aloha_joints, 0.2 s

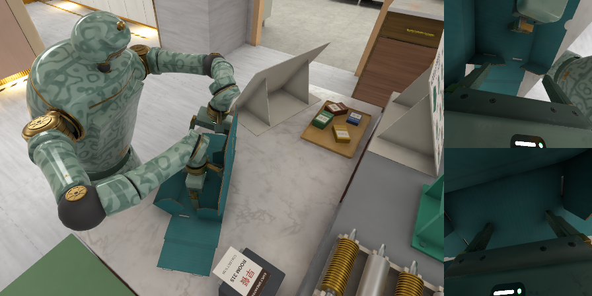R joints 123 38 -97 106 124 -102 91, 587 -156 15, 4 1 -100, 15 -99 0, 110. L joints 118 10 -76 80 151 -127 38, 557 -14 99, -25 -12 -96, -95 -13 27, 110. Torso joints 53. Base. Camera 799 -593 702, -22 67 -71, 95 31 0
[2.059, 0.170, -1.332, 1.405, 2.628, -2.213, 0.665, 1.00, 2.149, 0.664, -1.691, 1.846, 2.163, -1.783, 1.581, 1.00, 0.053, 0.000, 0.000, 0.000]

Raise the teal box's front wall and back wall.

[2.049, 0.172, -1.335, 1.414, 2.636, -2.206, 0.667, 1.00, 2.132, 0.661, -1.696, 1.846, 2.138, -1.770, 1.581, 1.00, 0.052, 0.000, 0.000, -0.001]
